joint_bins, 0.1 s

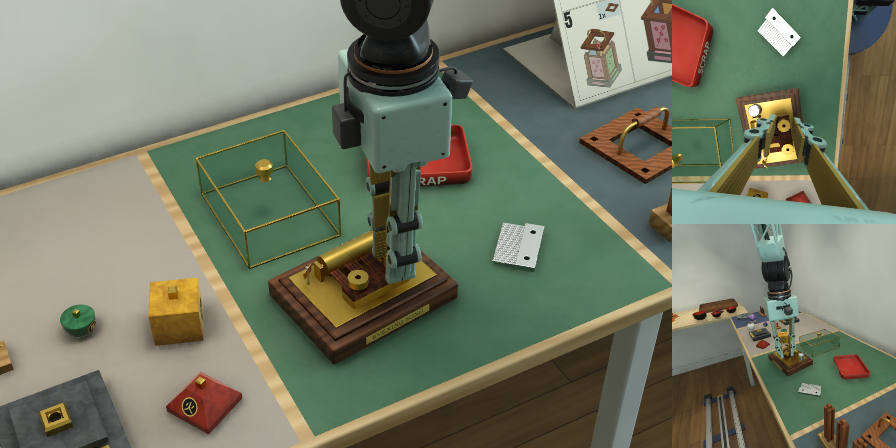R joints 39 42 118 0 20 148, 551 -426 82, 0 0 -100, 13 99 0, 32. Torso joints 164. Camera 942 328 862, -30 -69 -66, -91 42 -4

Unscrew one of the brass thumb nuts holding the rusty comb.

128 128 128 128 128 127 0 128
